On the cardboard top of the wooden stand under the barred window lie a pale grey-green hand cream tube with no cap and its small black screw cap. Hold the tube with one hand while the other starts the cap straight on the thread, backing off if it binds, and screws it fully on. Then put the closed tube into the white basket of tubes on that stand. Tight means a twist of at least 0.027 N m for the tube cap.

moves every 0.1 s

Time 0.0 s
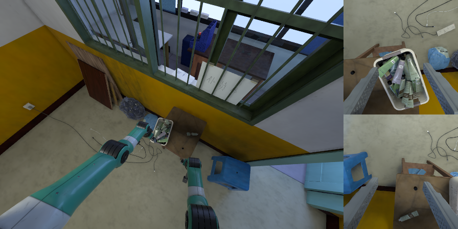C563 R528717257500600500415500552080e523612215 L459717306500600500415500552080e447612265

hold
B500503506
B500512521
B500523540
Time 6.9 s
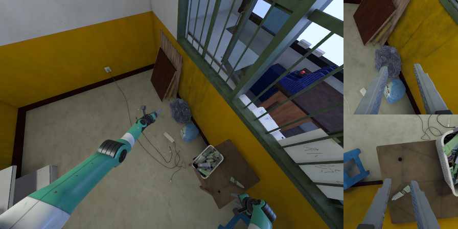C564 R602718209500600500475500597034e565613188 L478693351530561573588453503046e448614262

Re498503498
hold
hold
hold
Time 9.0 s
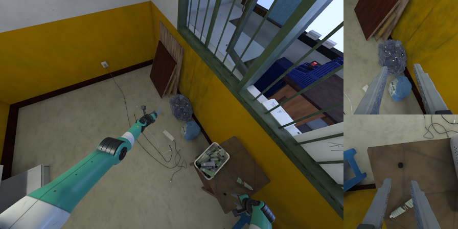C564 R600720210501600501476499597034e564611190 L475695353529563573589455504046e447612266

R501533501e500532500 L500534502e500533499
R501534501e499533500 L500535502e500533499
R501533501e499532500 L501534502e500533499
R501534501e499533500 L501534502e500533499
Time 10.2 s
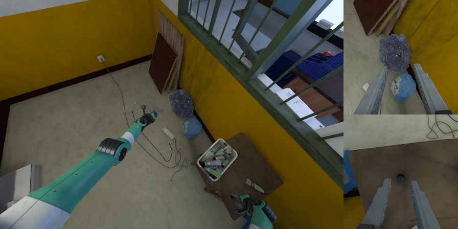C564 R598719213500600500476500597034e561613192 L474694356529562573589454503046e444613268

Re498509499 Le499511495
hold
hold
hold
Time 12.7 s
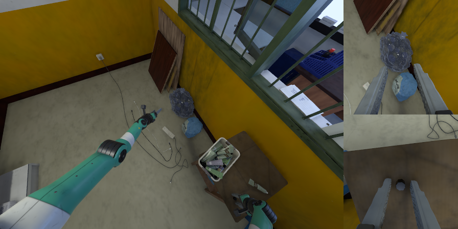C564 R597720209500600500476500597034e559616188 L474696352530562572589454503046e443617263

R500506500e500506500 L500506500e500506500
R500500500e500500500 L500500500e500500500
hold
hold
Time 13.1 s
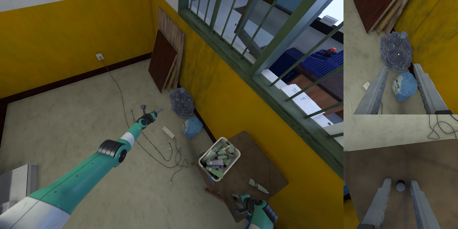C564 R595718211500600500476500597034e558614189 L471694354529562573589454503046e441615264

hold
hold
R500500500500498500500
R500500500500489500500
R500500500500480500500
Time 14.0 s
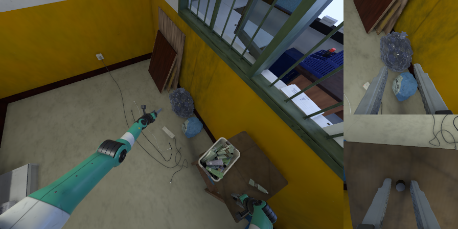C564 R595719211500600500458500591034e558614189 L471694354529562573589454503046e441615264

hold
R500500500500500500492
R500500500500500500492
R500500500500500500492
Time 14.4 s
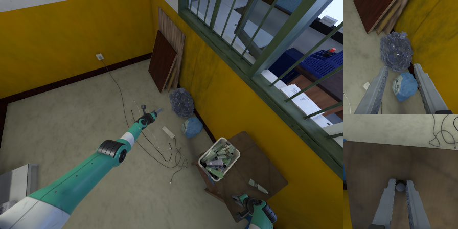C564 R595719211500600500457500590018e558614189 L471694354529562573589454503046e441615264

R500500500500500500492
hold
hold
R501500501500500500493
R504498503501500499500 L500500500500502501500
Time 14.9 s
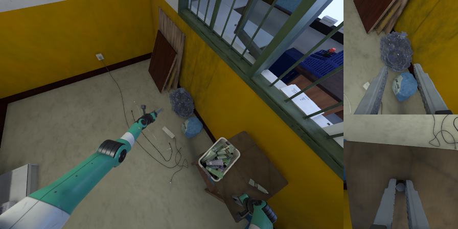C564 R595719211500600500457500590016e558614190 L471694354529562573589454503046e441615264

R510495506502500497500 L500499500500505503500
R518490511503499495500 L500498500499509505500
R524486516504498493500 L500496500499513507500
R528483523505494492500 L499495500499516508500
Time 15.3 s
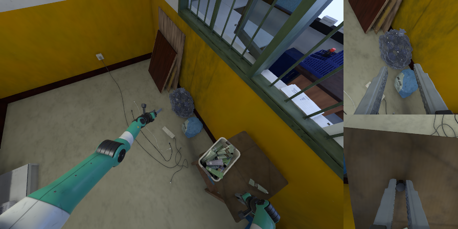C564 R600716214505600503456499590016e558614190 L471694354533564569591459495046e440615264

R529481529506489490500 L499493501499517509500
R527479534507485489500 L498491501499518510500
R524478537508481489500 L497489502499518510500
R520477538508480489500 L496487501499518510500
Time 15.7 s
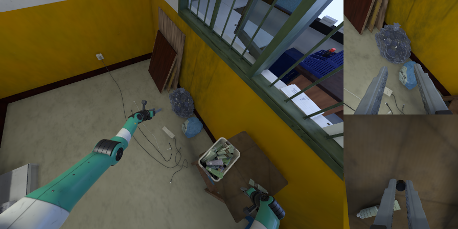C564 R608710224514598511443499582016e557614191 L470691354538569562592468479046e438615265

R519476539508479488500 L495486502499518510500
R516475539508479488500 L495483503499517510500
R514474538508479488500 L493482503499517510500
R512473537508479488500 L492479503499517510500
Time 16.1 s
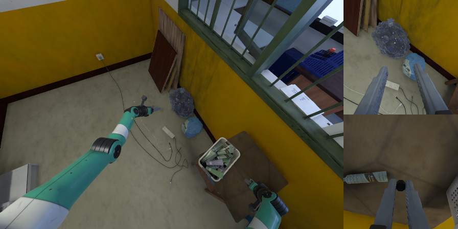C564 R613702236522595523426501568016e555616191 L469686355541573554590477462046e436614267

R511472537508479488500 L491477503499518510500
R509471536508479488500 L491474504499518510500
R507470534508479488500 L489472504499518511500
R506470532508479487500 L489468504499518511500
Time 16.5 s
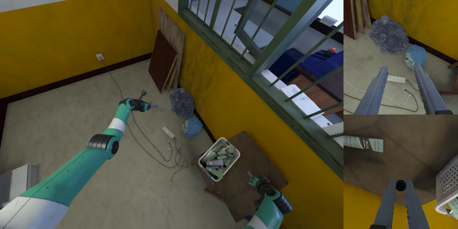C564 R616693247527589536414506550016e553617192 L466678356542578546583487446046e434611270

R504469531508479487500 L488466503499517511500
R503469530508479487500 L487462503499517511500
R502469529508480487500 L487460503499517511500
R501469527508480487500 L486456502499517510500
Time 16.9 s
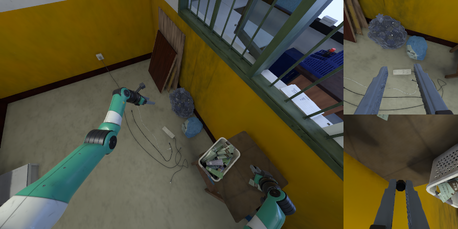C564 R617684256529582549406515531016e551618191 L462667357540583538573495432046e433608273

R500470526508481487500 L486456501499517510500
R500474521506484489500 L488460500499514508500
R500480515505488491500 L491469500499511507500
R500487509503492494500 L494480500499507504500
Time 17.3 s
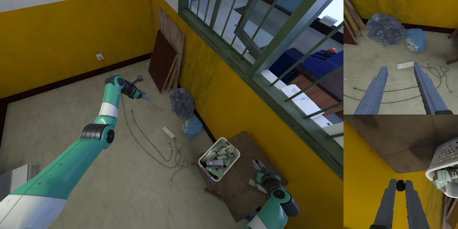C564 R617676262529575559404524517016e551619190 L459655357538587531563501422046e432603277

hold
hold
hold
hold
hold
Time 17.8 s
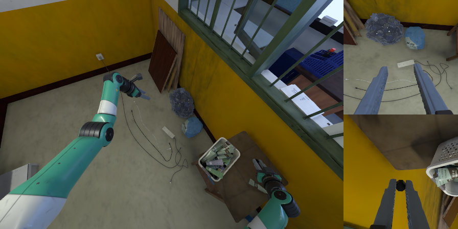C564 R617675263529574561405526514016e550619190 L458654357538588530561501421046e431601279

B500499497
B499498488
B499496475
B498493460
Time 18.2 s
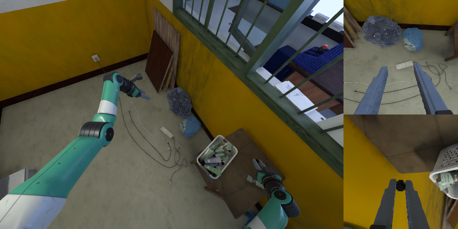C564 R619669260531574560405526516016e551612190 L462647358539588529559501419046e433595279

B497490448
B496489437
B496488429
B496487422
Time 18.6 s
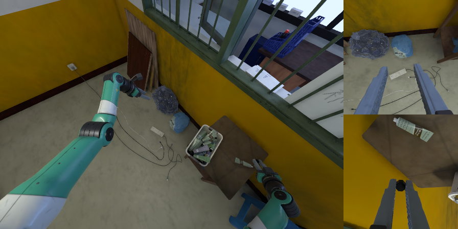C564 R623673258531574560405526518016e553617190 L467652358539588529558501419046e435599280

B496485419
B495485418
B495486420
B495487424
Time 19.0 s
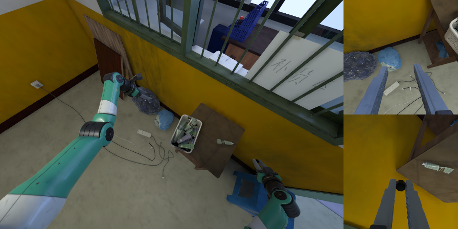C564 R623675258531574560405526516016e555618190 L467653356538588529559501419046e435600278

B496488431
B497490440
B498492451
B498494464
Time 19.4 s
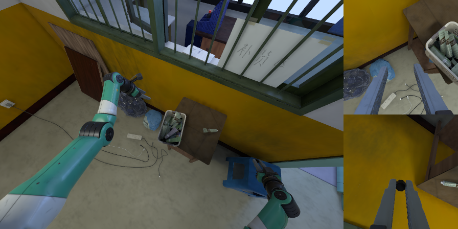C564 R620674261530574560405526516016e552617190 L463652358538588529560501420046e434600279

B499496478
B500498490
B501498490
B501496480
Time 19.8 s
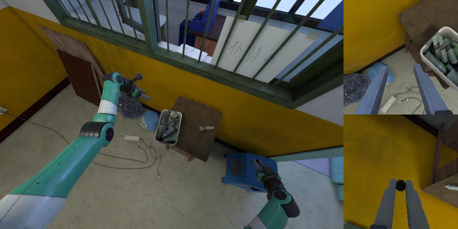C563 R618672264530574561405526515016e551615193 L460650360538588530560501420046e432597281

B502494464
B503491450
L501500500 B504489439
B505487430
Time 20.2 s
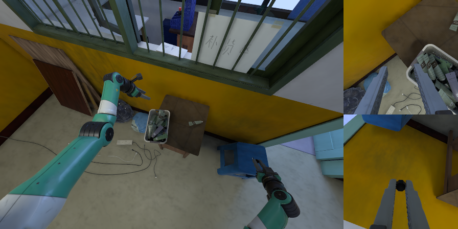C564 R622672259531574560405526517016e552616191 L466651359539588529558501419046e434598280

B505486423
B505485419
B505485418
B505486419
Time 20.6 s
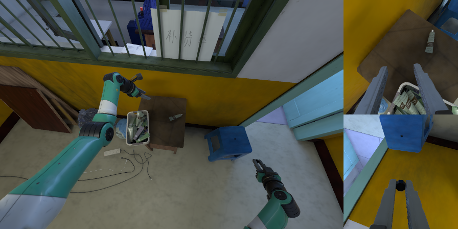C563 R622675259531574560405526518016e552618191 L466653359539588529558501419046e434600281

B504487423
B504488430
B504489440
B503491451
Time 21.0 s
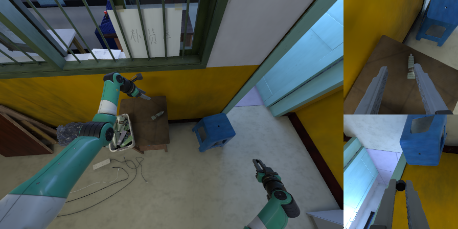C564 R621673260530574561405526516016e553617190 L464652357538588529560501420046e434599278

B502493463
B501496477
hold
hold
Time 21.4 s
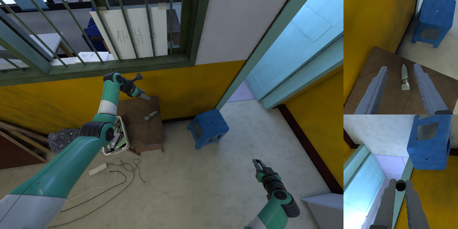C564 R620674264529574561405526515016e553618191 L462653359538588530561501420046e435600281

hold
hold
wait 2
R500501500
R500504500e500504500 L500504500e500504500
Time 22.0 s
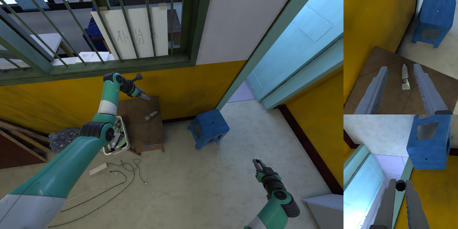C564 R619676264528574561404526513016e553620191 L458654356537587531562501422046e433602278

R500509500e500509500 L500509500e500509500
R500516500e500517500 L500516500e500516500
R500523500e500523500 L500523500e500523500
R500530500e500527500 L500530500e500527500
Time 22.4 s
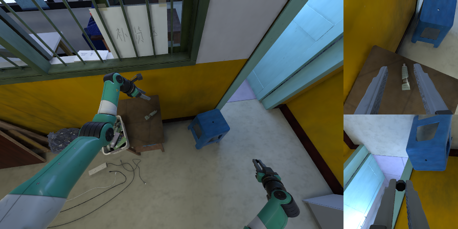C564 R618675264529574561405526515016e551618191 L459653358538588530561501421046e433600280

R500534500e501528501 L500535500e500530500
R500535500e501529501 L500535500e500530500
R500533500e501529500 L500533500e500530500
R500530500e500530500 L500530500e500530500
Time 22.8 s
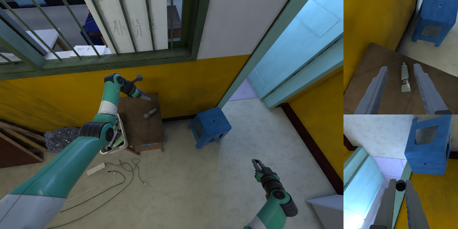C563 R619677265529574561405526514016e553618193 L460655359538587530561501421046e434601281

R500529500e500530500 L500529500e500530500
R500529500e500530500 L500530500e500530500
R500529500e500530500 L500529500e500530500
R500530500e500530500 L500530500e500530500
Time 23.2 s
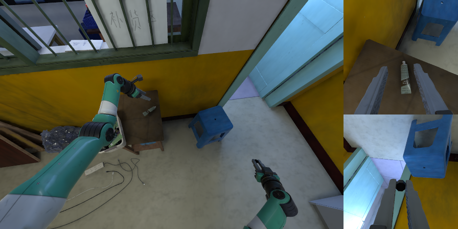C563 R621678268529574561405526515016e554620196 L462656363538587530561501420046e435602284

R500530500e500530500 L500530500e500530500
R500531500e500530500 L500530500e500530500
R500530500e500530500 L500530500e500530500
R500530500e500530500 L500530500e500530500
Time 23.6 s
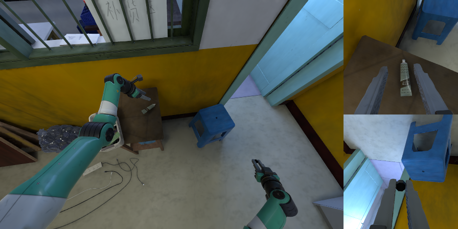C564 R618680261530574561405526515016e551622189 L460658356538587530560501420046e433604278

R500528500e500530500 L500529500e500530500
R500529500e500530500 L500529500e500530500
R500529500e500530500 L500529500e500530500
R500530500e500530500 L500530500e500530500
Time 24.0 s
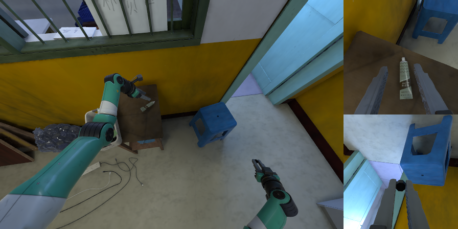C564 R619676262529574561405526515016e553618190 L461655356538587530561501421046e434601278

R500529500e500530500 L500529500e500530500
R500526500e499530500 L500526500e500530500
R500520500e499528499 L500520500e500526500
R500513500e499520499 L500513500e500518500
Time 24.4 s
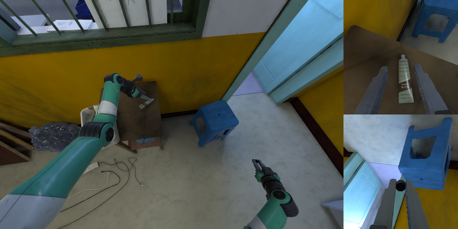C564 R618674260531574560405526516016e550617189 L461653358539588529559501419046e433600280

R500507500
hold
hold
hold
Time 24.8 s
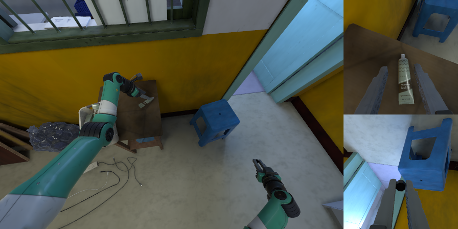C564 R621673267530574561405526515016e554617195 L463652363538587530560501420046e436600284

hold
L501506500
L503512500
L505521499499501500500
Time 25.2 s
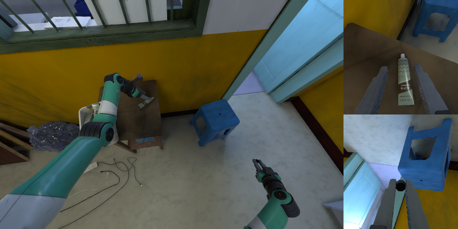C564 R621673267530574561405526515016e554617195 L463654363538587530560501420046e436600284

L506528500
L504530500499501500500
L503528500
L501521499
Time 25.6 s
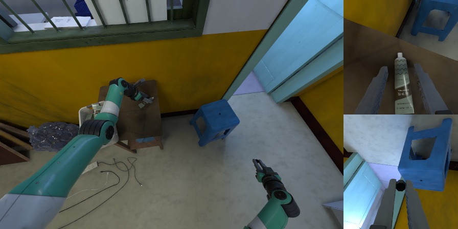C564 R621673267530574561405526515016e554617195 L465662363539588528559500420046e437598286

L500514500
hold
hold
hold
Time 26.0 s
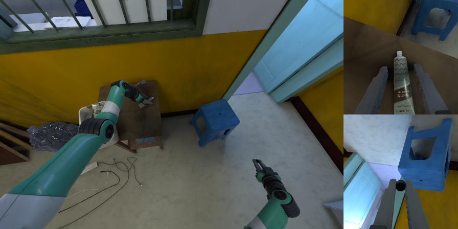C564 R621673267530574561405526515016e554617195 L465665363539588528559500420046e437597286

L500501500500500500492
hold
hold
L500500500500500500492
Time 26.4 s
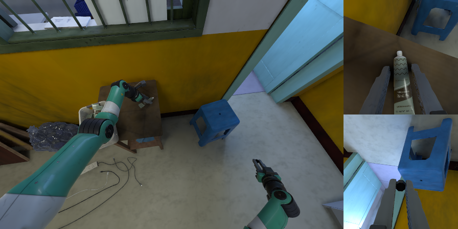C564 R621673267530574561405526515016e554617195 L465665363539588528559500420031e437596287

hold
L500500499500500500492
hold
L500500500500500500492
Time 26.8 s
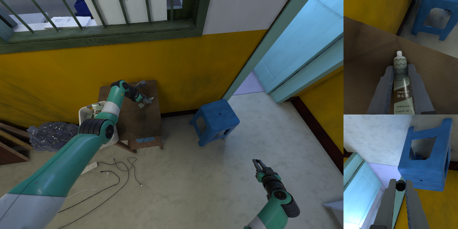C564 R621674267530574561405526515016e554617195 L465665362539588528559500420024e437597286

L500500500
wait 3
R494499505501497499500 L500495500
R487498512502494497500 L500489500500501500500
R474495523504488495500 L500480499501505499500
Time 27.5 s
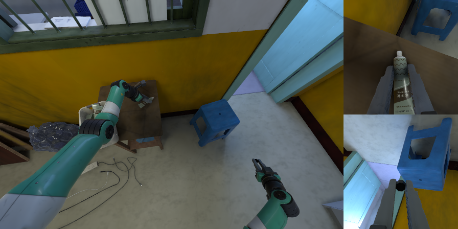C564 R620673268529573562405527513016e554618195 L465664363539588529559500420024e437597286

R462493531506483492500 L500474497503509498500
R453490537508480491500 L500471495505515496500
R448489539508478489500 L500472492506519495500
R445488539508477489500 L500476489507523495500
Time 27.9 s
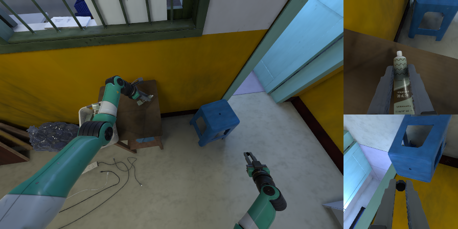C564 R608671278523567571406535498016e548620196 L465656361544586527549502413024e435599285

R444487538508477489500 L499478487508524495500
R442486537509477489500 L499481485509525495500
R441486535509477488500 L499483483509525495500
R440485533509477488500 L499486481509525495500
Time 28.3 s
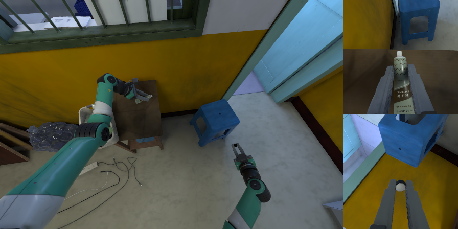C564 R591667290512558580414547479016e542623196 L464650357555581522526508404024e431600284

R439485532508477488500 L499488480509525495500
R438484530508477488500 L498491479509525495500
R437484529508477488500 L498492478510524495500
R436484527509477488500 L497494476510524495500
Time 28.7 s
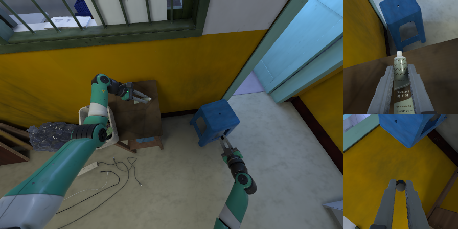C564 R572662299500551586428559465016e537624197 L464646351563576514501517402024e428601283

R435484526509477488500 L497496475510524495500
R434484523509478488500 L497498474510524494500
R433483522509478488500 L497499473510524494500
R432483520509478488500 L497500472511524493500
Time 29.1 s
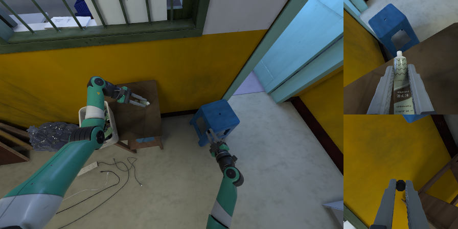C564 R553658307485544589446571456016e533624199 L463645344570571506479528407024e426603281

R432484518509477488500 L497501471511524493500
R431484517509477488500 L497503471511523492500
R430484515510477488500 L498505470510523492500
R429484513510478488500 L498505473509520492500
